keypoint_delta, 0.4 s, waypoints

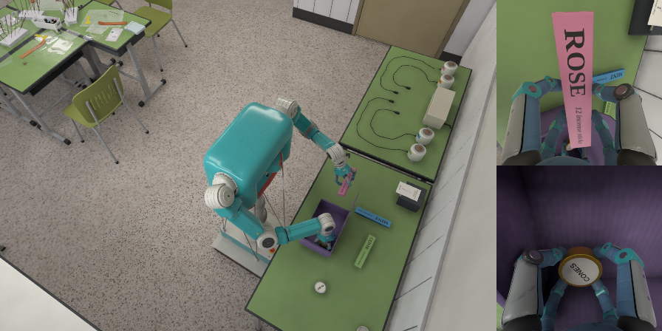R 334 1695 615, 12 99 -7, 96 -10 26, 49, tips 0 -31 123, 33 0 123, 0 31 123, -29 0 123. L 465 1575 900, 41 87 -28, 90 -33 29, 47, tips 0 28 123, 36 0 122, 0 -32 123, -30 0 122. Base. Camera 2501, -3 84 54, 100 4 0

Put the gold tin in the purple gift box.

R500512500496500498504499501t500498500i501500500m500502500r498500500 L500500500487505496514495505t500495499i493495499m495515495r513495496 B500500500
